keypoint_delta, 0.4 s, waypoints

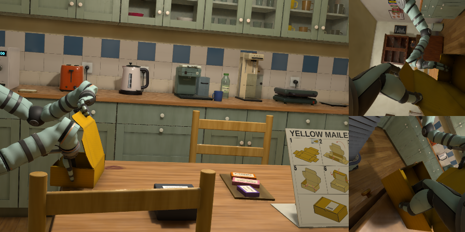R -310 426 1356, 19 98 4, -18 -1 98, 3, tips 14 32 104, 18 48 105, 4 47 104. L -296 248 1534, 52 66 -54, 30 46 84, 52, tips 20 -11 106, 14 -75 106, 4 -76 105. Base. Camera 460, 1 14 99, 100 -8 0

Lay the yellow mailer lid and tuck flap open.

R500507501499501503500501494t503528485i499481491m500494497 L475528488558459538538472501t490514498i503497500m500498500 B500500500
